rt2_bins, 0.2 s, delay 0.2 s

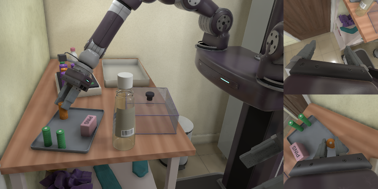R 657 -82 57, 54 39 -74, 59 -81 0, 27. L 294 402 131, 63 -27 -73, -50 -86 -11, 94. Camera 591 657 440, -25 -87 -43, -97 25 5

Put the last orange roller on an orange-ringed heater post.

0 128 128 141 128 128 128 194 128 128 128 128 128 128 0
